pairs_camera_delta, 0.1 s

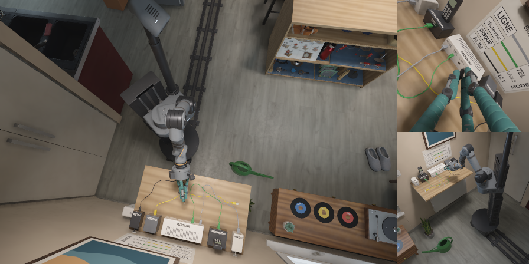R -88 386 1156, 5 97 25, -3 25 -97, 15. Base. Camera 1368, -6 -26 -96

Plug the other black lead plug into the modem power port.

position x=-36 y=+32 z=+24 rotation rx=+0.3 ry=+1.4 rz=+5.3 grip=-15
